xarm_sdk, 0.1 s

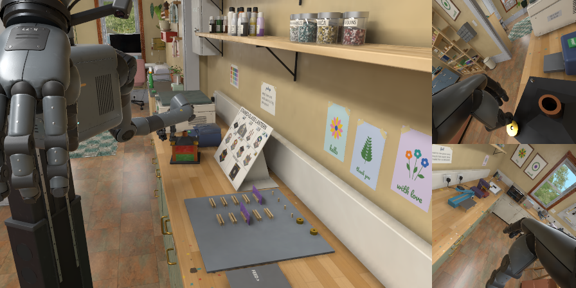R 478 -501 530, -1 0 -100, 50 -87 -1, 96, tips 17 -13 122, 29 106 123, 6 107 125, -18 107 121. L -31 717 126, 0 0 -100, 97 -26 0, 24, tips 17 -27 123, 25 -68 124, 6 -68 125, -13 -40 67. Base. Camera 740 -762 660, -31 89 -32, 94 33 0
right.set_servo_cartesian([478.0, -501.0, 529.8, -179.7, 0.4, 30.1])
right.set_gripper_position(850)
right.move_thumb(16.9, -12.7, 121.9)
right.move_index(29.1, 106.0, 123.5)
right.move_middle(5.6, 107.0, 124.6)
right.move_ring(-18.0, 106.8, 121.1)
left.set_servo_cartesian([-31.1, 717.1, 125.7, 180.0, -0.2, 75.1])
left.set_gripper_position(212)
left.move_thumb(17.4, -27.3, 122.9)
left.move_index(25.4, -67.5, 124.5)
left.move_middle(5.6, -68.0, 124.8)
left.move_ring(-13.1, -40.2, 66.7)
base.move(0.0, 0.0, 0.0)

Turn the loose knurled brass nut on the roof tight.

right.set_servo_cartesian([478.6, -500.3, 529.5, -179.7, 0.5, 30.1])
right.move_thumb(16.8, -12.7, 121.9)
left.set_servo_cartesian([-17.9, 723.2, 125.0, 180.1, -0.3, 75.1])
left.set_gripper_position(220)
left.move_thumb(18.1, -26.9, 123.0)
left.move_index(25.2, -67.7, 124.5)
left.move_ring(-13.1, -40.2, 66.8)
